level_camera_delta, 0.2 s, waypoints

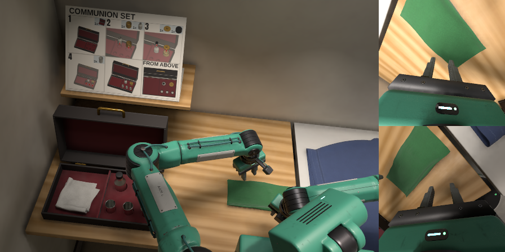R 387 1276 719, 1 96 27, 76 17 -63, 41. L 296 1276 898, 16 98 8, -86 17 -47, 34. Base. Camera 1355, 4 75 66, 100 -6 0

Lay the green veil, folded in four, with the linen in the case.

R483502515501483493516 L519503507498518505522 B500500500
